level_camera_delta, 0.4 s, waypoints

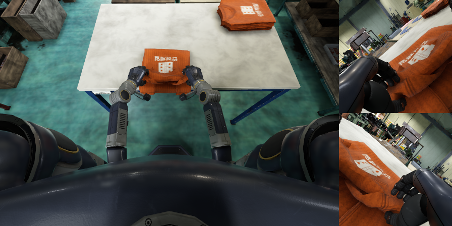R 92 607 446, -15 87 48, -26 -50 82, 32, tips 15 23 124, 21 71 125, 4 71 125, -13 71 122, -28 73 109. L -134 610 445, 14 87 48, -26 50 -83, 32, tips 15 -23 124, 21 -70 125, 4 -71 125, -13 -71 122, -27 -73 109. Base. Head 0 69. Camera 1452, 0 93 36, 100 0 0

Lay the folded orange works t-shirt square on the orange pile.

R501501501495500499501t500500500i500500500m500500500r500500500l500500500 L499500500495500501501t500501500i500500500m500500500r500500500l500499500 B500500500
